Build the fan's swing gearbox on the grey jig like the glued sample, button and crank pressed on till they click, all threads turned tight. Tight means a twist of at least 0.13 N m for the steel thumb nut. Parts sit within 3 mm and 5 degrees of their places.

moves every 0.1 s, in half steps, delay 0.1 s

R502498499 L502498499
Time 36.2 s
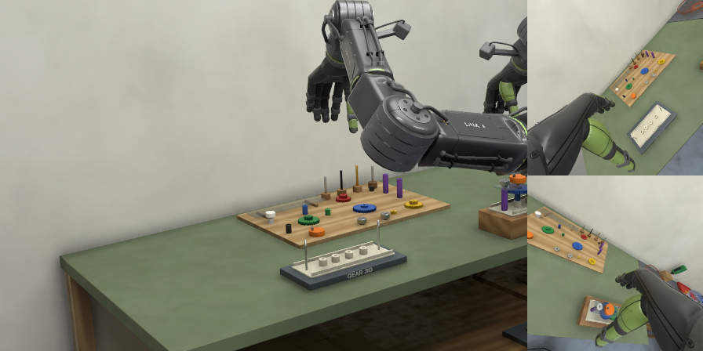C516 R621605702500600499475501597096t515488623i521606624m504606625r487607622l472604602e701561701 L531588651500600499526499403096t515512623i521394624m504394625r487393622l472396602e545574561

R502492499 L502492499
R503478498e497480499 L504478500e500482500
R503462498e497462499 L504462500e502462499
R503452501e497454499 L504450500e500454500
R503454501e497456499 L503450501e500458500
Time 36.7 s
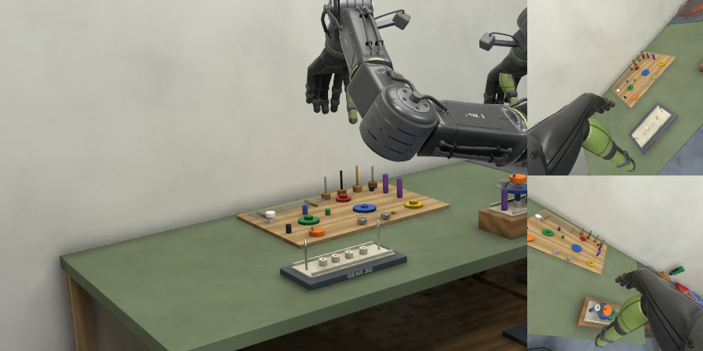C516 R621597702500600499475501597096t515488623i521606624m504606625r487607622l472604602e701554701 L531580651501600500526499403096t515512623i521394624m504394625r487393622l472396602e545567561

R504460500e497460499 L502458499e501460497
R503474498e497472502 L502474499e502470496
hold
L503498498
hold
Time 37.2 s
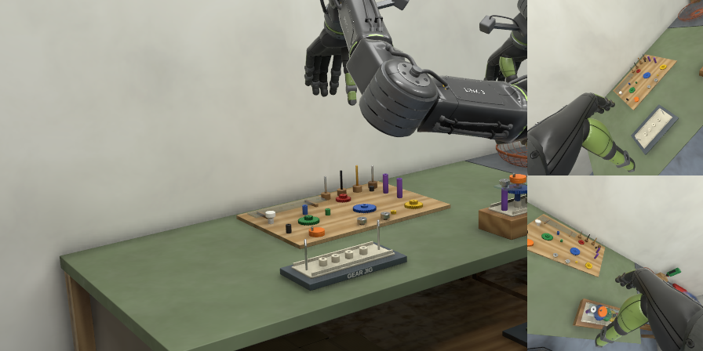C516 R621593702501600499475501597096t515488623i521606624m504606625r487607622l472604602e701549701 L531576651501600499526499403096t515512623i521394624m504394625r487393622l472396602e545561561

hold
hold
B500501502
B501502508
B503505518
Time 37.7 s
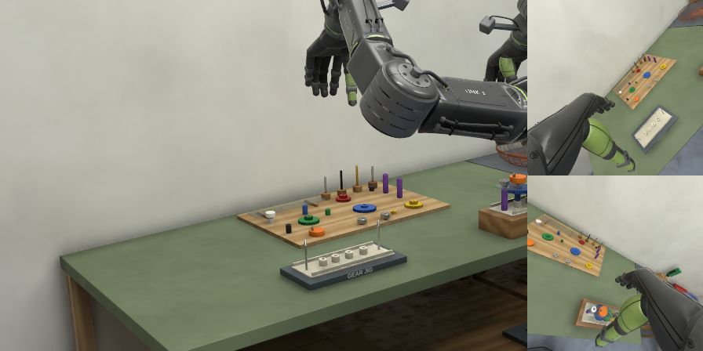C516 R620593702500600499474501596096t515488623i521606624m504606625r487607622l472604602e700549701 L530576650500600499527499404096t515512623i521394624m504394625r487393622l472396602e545561560

B504508528
B505511538
B506514547
B507516555
B508518561
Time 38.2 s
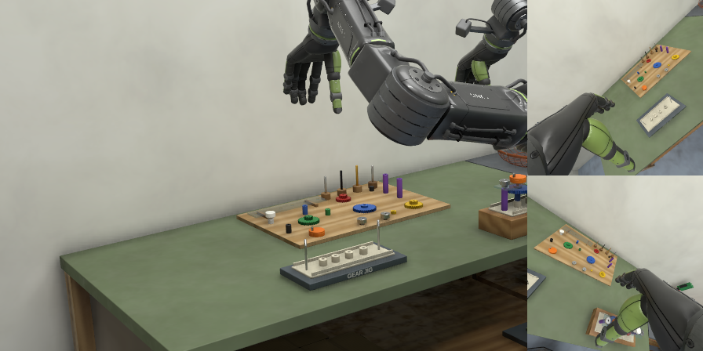C516 R595593693501600499457501590096t515488623i521606624m504606625r487607622l472604602e677549706 L516576626501600499544499410096t515512623i521394624m504394625r487393622l472396602e546561543

B509520568
B510521573
B510522576
B510523579
B510524580
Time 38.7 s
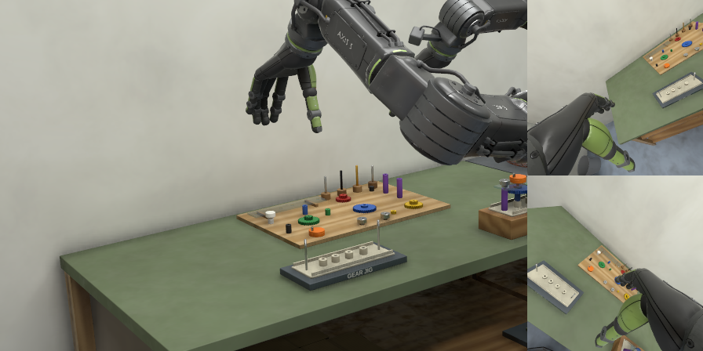C516 R564593674501600499436501577096t515488623i521606624m504606625r487607622l472604602e637548707 L504576590501600500565499424096t515512623i521394624m504394625r487393622l472396602e556561514

B510524581
B509524579
B509523577
B509521572
B509519567
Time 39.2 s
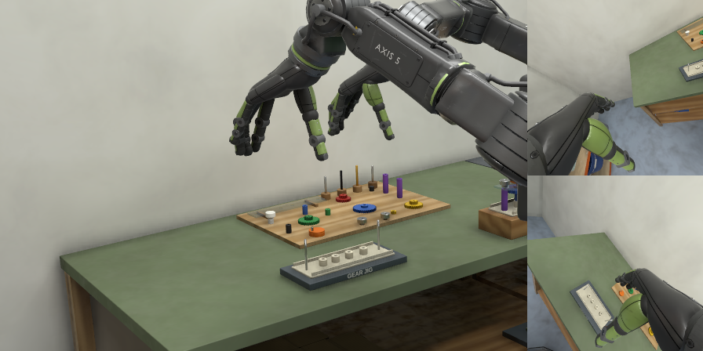C516 R533593639501600500415501553096t515488623i521606624m504606625r487607622l472604602e596548695 L503576540501600500585499448096t515512623i521394624m504394625r487393622l472396602e574561486

B508517561
B507515553
B506513545
B505511537
B504508528
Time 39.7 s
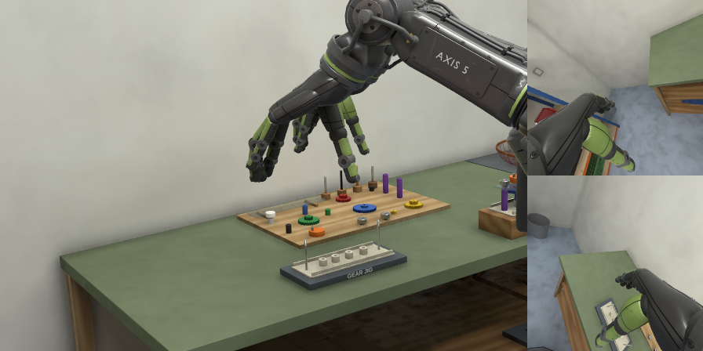C516 R522593618501600500407501538096t515488623i521606624m504606625r487607622l472604602e571548681 L509576515501600500593499463096t515512623i521394624m504394625r487393622l472396602e590561472

B503505518
hold
hold
hold
hold
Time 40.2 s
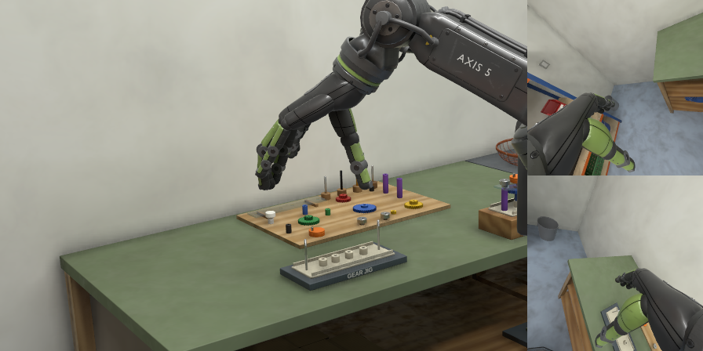C516 R521593614501600500406501535096t515488623i521606624m504606625r487607622l472604602e568549678 L511575511501600500594499466096t515512623i521394624m504394625r487393622l472396602e592561470

hold
hold
hold
hold
hold
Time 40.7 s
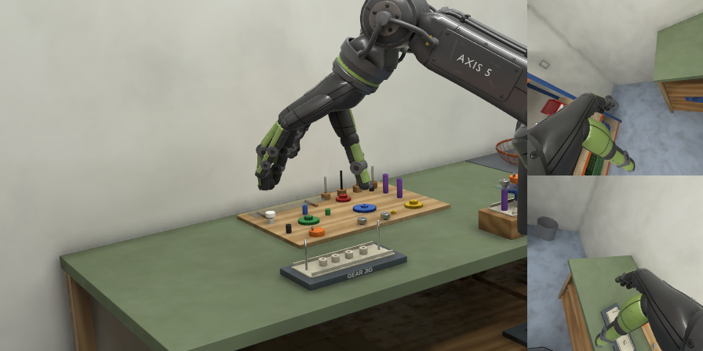C516 R521593613501600500406501535096t515488623i521606624m504606625r487607622l472604602e568549678 L510576510501600500594499466096t515512623i521394624m504394625r487393622l472396602e592561470

Rm500499500
Ri498500500m500488501r500494501l500499500
Ri496500500m500457488r500467498l502482507
Ri495500500m502442464r502438474l505451500
R503498501m502454454r502443453l507437475
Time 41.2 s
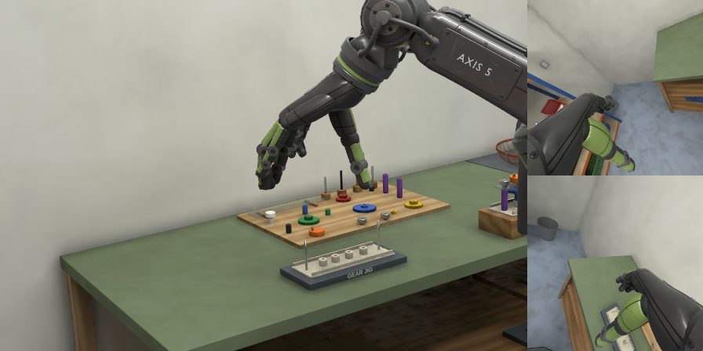C516 R521593613501600500406501535077t515488623i517605624m504555604r487557610l474571608e567549678 L510576510501600500594499466096t515512623i521394624m504394625r487393622l472396602e592561470

Ri498500500m502478464r503467451l505454453
Rr502492471l503482460
Rm500498493l500499479
Rm500500495l501500496
Rr500501496l501501496
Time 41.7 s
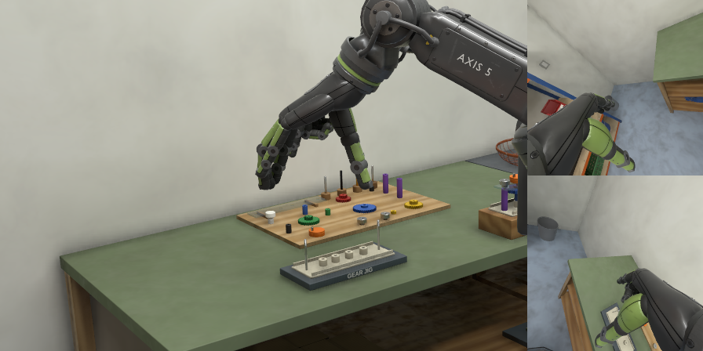C516 R521593613501600500406501535071t515488623i516605624m506543576r490539570l478538562e567549678 L510576511501600500594499466096t515512623i521394624m504394625r487393622l472396602e592561470

R504500500497500499500
R507504500492502495500
R509508499486506492500e502504508
R511512498479508489500r500500499e504502511
R516512495475510485500e505504516
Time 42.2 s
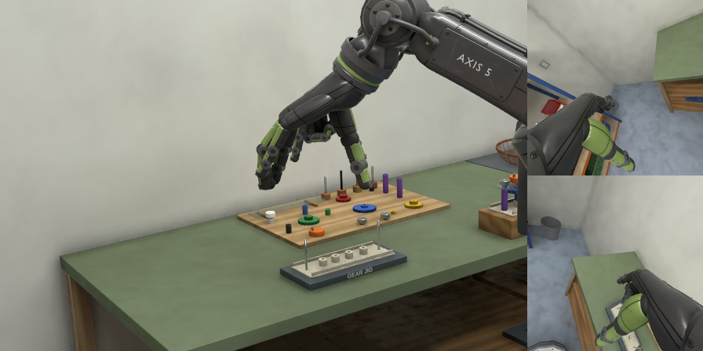C516 R522595612506599490408510538071t515488623i516605624m506544574r490540567l479539559e568549680 L510576511501600500594499466096t515512623i521394624m504394625r487393622l472396602e592561470

R519514493468514482500e503514521
R521514492463518478500e507516526
R523512488457522475500e509518530
R525508487452528471500e512520535
R526500484447532467500e516518537
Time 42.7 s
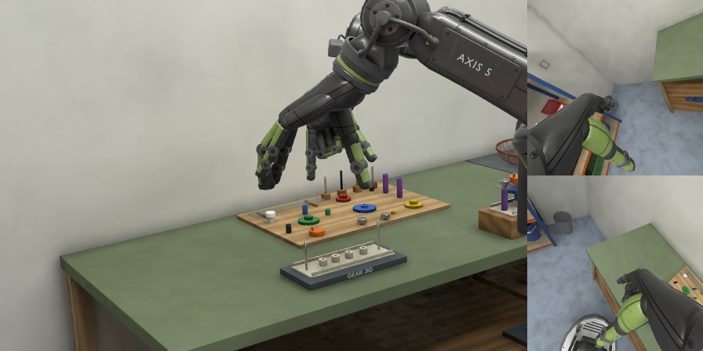C516 R528598608521586453422544545071t515488623i516605624m506544574r490540566l479539559e570554688 L510576511501600500594499466096t515512623i521394624m504394625r487393622l472396602e592561470

R525492483442536462500e518524541
R521482485439542457500e519530542
R514470489436546452500e524526544
R506460494433552447500e528530546
R496450505430556442500e533530548
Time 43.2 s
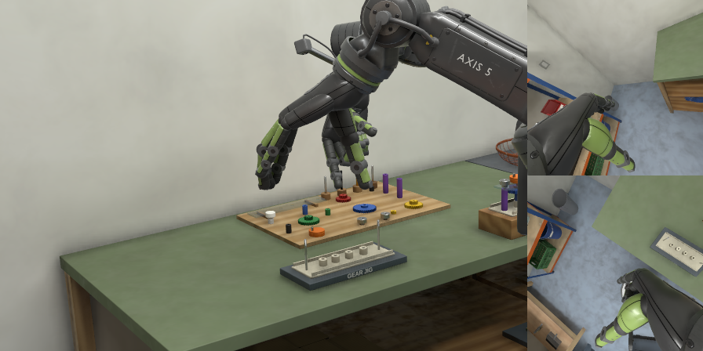C516 R531589602513528405474594524071t515488623i516605624m506544574r490540566l479539559e577561700 L510576511501600500594499466096t515512623i521394624m504394625r487393622l472396602e592561470

R484440517430558437500e535532547
R470436532426562432500e541534548
R457436552425564426500e545536548
R444442574422566421500e547536544 L503498501
R436448595420566418500e551536542
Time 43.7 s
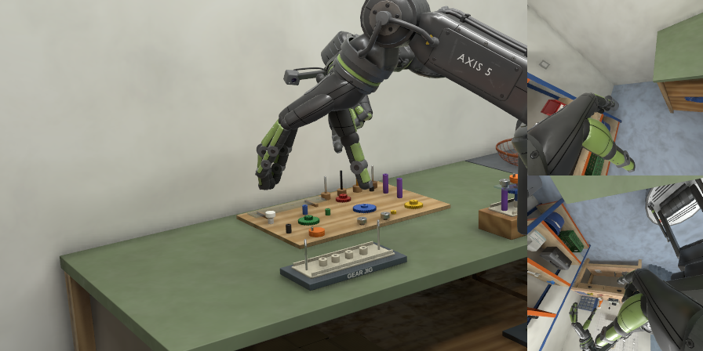C516 R519572613459475412530587461071t515488623i516605624m506544574r490540566l479539559e588569713 L510576511501600500594499466096t515512623i521394624m504394625r487393622l472396602e592561470

R432464616418566414500e558536542
R431482637415566413500e560534538
R434502657413566415500e566530535
R438520675410568417500e567526530
R447532695407574420500e565518526
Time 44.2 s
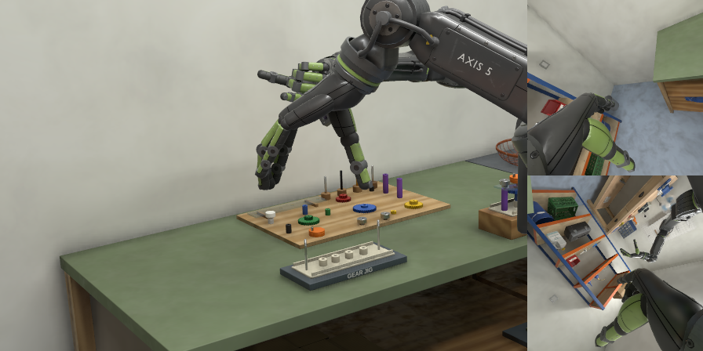C516 R496572659401496486514490402071t515488623i516605624m506544574r490540566l479539559e605577723 L510576511501600500594499466096t515512623i521394624m504394625r487393622l472396602e592561470

R459536707413578429500
R476532708424580443500
R497530696435578455500
R517526683440576462500
R536528672444574466500
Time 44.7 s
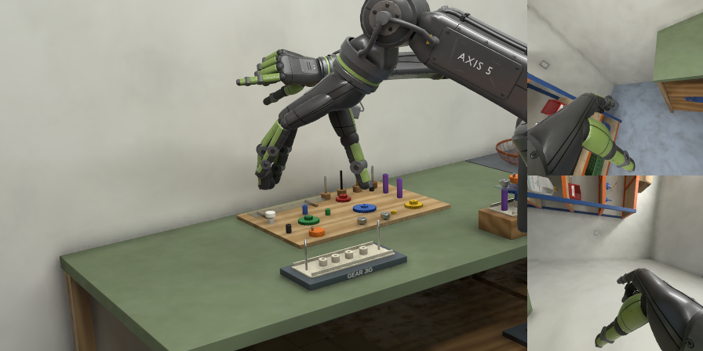C516 R494583710419547535442446439071t515488623i516605624m506544574r490540566l479539559e619575727 L510576511501600500594499466096t515512623i521394624m504394625r487393622l472396602e593561470

R554532655446570469500
R568534639448568473500
R578536621450564474500
R583536602452560478500e532492502
R586536584454556479500e529490501
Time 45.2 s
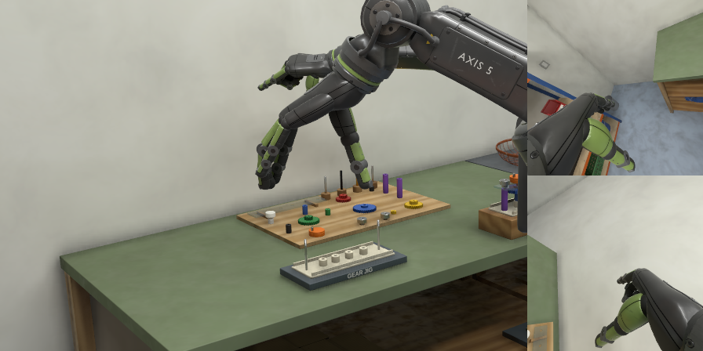C516 R513595746461583540413453513071t515488623i516605624m506544574r490540566l479539559e629574729 L510576511501600500594499466096t515512623i521394624m504394625r487393622l472396602e592561470

R587534567458552481500e526490501
R584530550461548482500
R578528540466542483500
R571524529470538485500
R564522520471534487500
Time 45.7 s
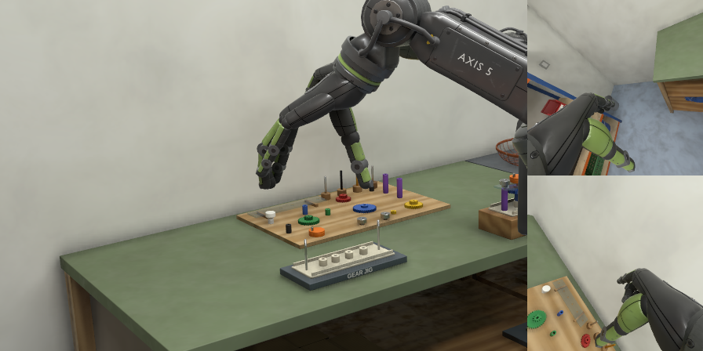C516 R536604758489598518424480562071t515488623i516605624m506544574r490540566l479539559e635573729 L511575511501600500594499466096t515512623i521394624m504394625r487393622l472396602e592561470

R555516514477528488500
R546512507480522491500
R537508503484518493500
R528506504489512493500
R517504501492508495500
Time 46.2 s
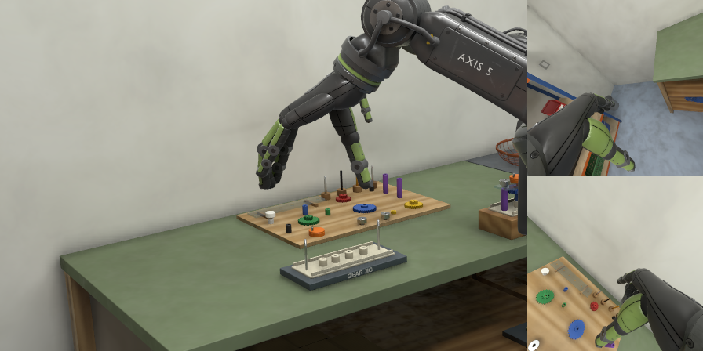C516 R548608760500600501438499578071t515488623i516605624m506544574r490540566l479539559e638574729 L511576511501600500594499466096t515512623i521394624m504394625r487393622l472396602e592561470

R509500499
hold
hold
hold
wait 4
R499480503t500511501i499489501
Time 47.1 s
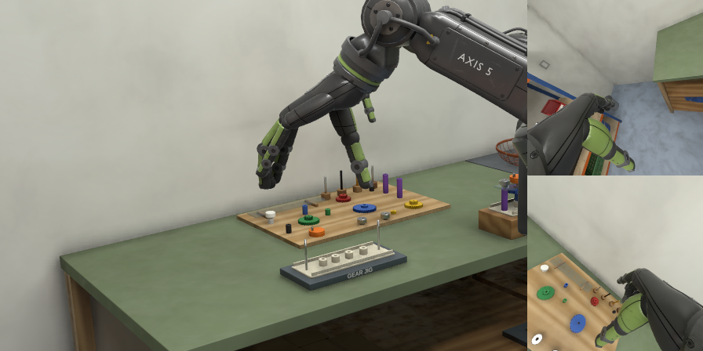C516 R549608760500600500438500579071t515488623i516605624m506544574r490540566l479539559e639574729 L511576511501600500594499466096t515512623i521394624m504394625r487393622l472396602e592561470

R493464511
R477462532t500513501i500487501e468478498
R462470553t500510497i500487490
R451488567t500511491i500487486
R446514570t501513483i501489483
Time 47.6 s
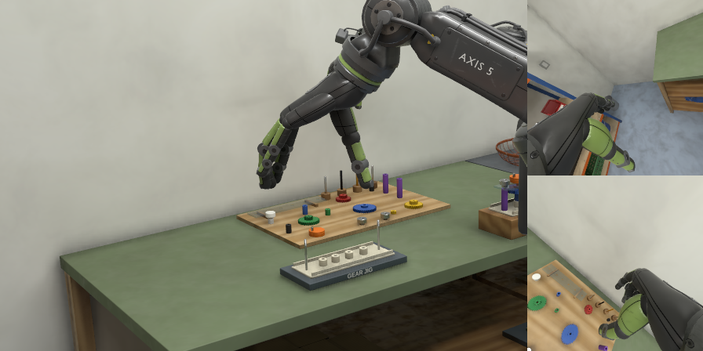C516 R540602772500600500438500579039t515508619i515581614m506544574r490540566l479539559e627569728 L511576511501600500594499466096t515512623i521394624m504394625r487393622l472396602e592561470

R455548560t501510485i502491490
R466574548t501511490i502490496
R477588535t500511496i501490499
R484594524t501510499i500495500
R489598516t501509500i500495500
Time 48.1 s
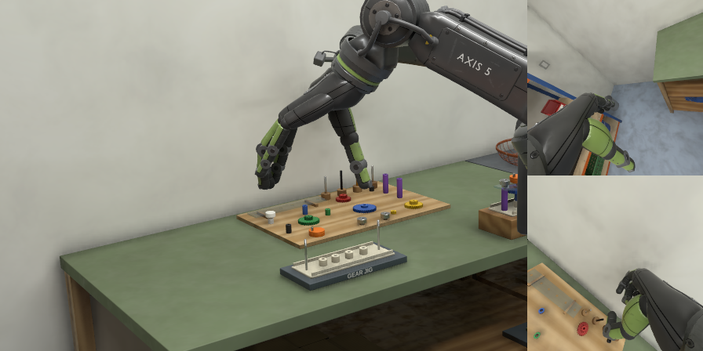C516 R532621782500600500438500579017t517523606i517569608m506544574r490540566l479539559e614575726 L510576511501600500594499466096t515512623i521394624m504394625r487393622l472396602e592561470

R494596513t500503500i500498499e482534497
R495586508t500504498i502490496m500500498r500500498l500500499e485530495
R498574504t500499500i500497500m500500501r499500500l500499500e485528495
R500556500t500501500m500500501
R502538499t500504499i500497500m500500501r499500500l500499500
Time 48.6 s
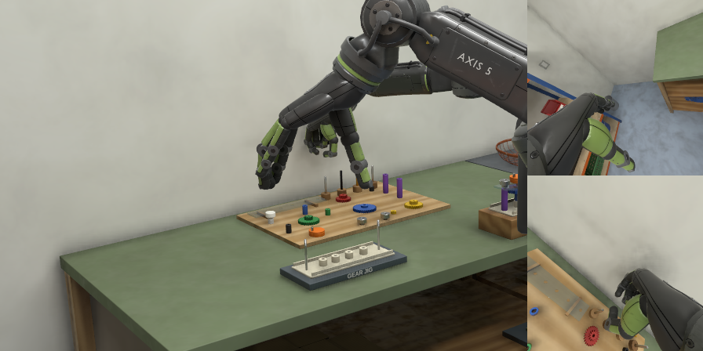C516 R531642784500600500438500579010t517528606i518564607m506543574r490540566l479539559e610583725 L510575511501600500594499466096t515512623i521394624m504394625r487393622l472396602e593560470

R502520499t501514494i502487494m500500497r500500497l500501498
R502504499t501500500i500501500m500501500r501500500l500501500
Rt500496502i499505502m500500501
Rr500500502
Rm500500501
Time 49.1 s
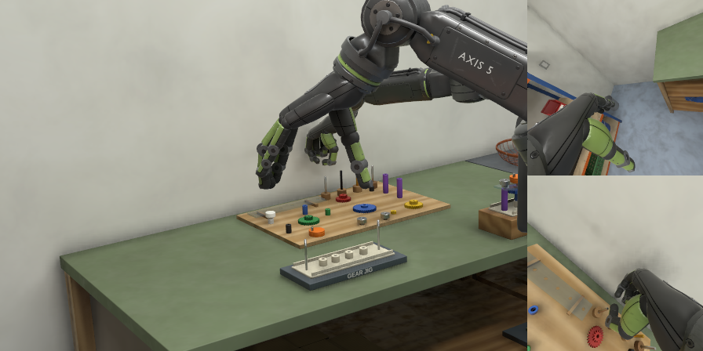C516 R531645784500600500438500579008t517530606i518564607m506543574r490540566l478540559e610585725 L511576511501600500594499466096t515512623i521394624m504394625r487393622l472396602e593560470

Rt500499500
R504502500
R507512500
R510522501
R510530501
R510534501
